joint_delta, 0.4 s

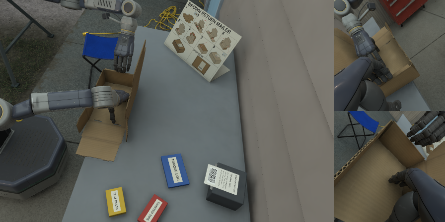R joints 14 69 -68 42 93 -66 -75, 632 -42 835, 15 2 -99, 4 100 2, 96, tips 16 -11 122, 21 100 126, 5 107 125, -12 107 122, -28 104 103. L joints 25 74 -60 45 94 -90 -76, 597 151 913, 0 0 -100, 3 100 0, 49, tips 15 -15 124, 21 -78 125, 4 -79 125, -12 -79 122, -27 -81 109. Torso joints 538. Base. Camera 793 -675 1663, 4 63 -77, 98 12 15

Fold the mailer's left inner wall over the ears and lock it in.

R489494496480497502490489t503504501i501491502m500500500l500501500 L491490499481494509484499t500500500i500500500m500500500r500501500l500500500 T499 B500500500
